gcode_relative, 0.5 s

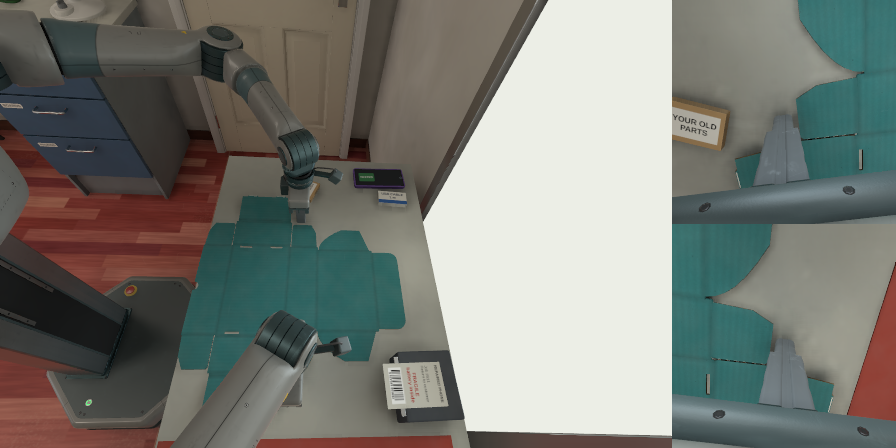R 634 -197 12, 0 -4 -100, 0 -100 4, 0. L 633 201 13, 0 4 -100, 1 -100 -4, 0. Base. Camera 667 -285 713, 7 55 -83, 100 -2 8

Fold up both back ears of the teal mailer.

T1 G91 G1 X-0.2 Y11.9 Z9.9 A-1.0 B0.0 C0.4 S0.0
T2 G91 G1 X-0.4 Y-11.4 Z10.1 A0.7 B0.1 C0.1 S0.0
